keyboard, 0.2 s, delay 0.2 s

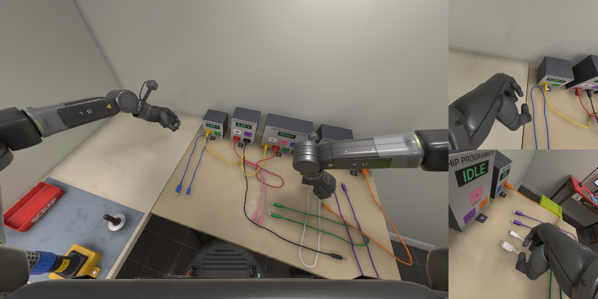R 330 559 259, 0 99 14, 93 5 -36, 5, tips 18 32 107, 18 61 108, 7 44 74, -10 40 66, -21 39 60. L -186 471 480, 64 74 -23, 6 -34 -94, 9, tips 18 -30 107, 18 -64 108, 7 -44 75, -10 -40 66, -21 -39 59. Base. Head 0 50. Camera 1383, 0 79 61, 100 0 0

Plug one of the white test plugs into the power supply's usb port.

R> f10 w1
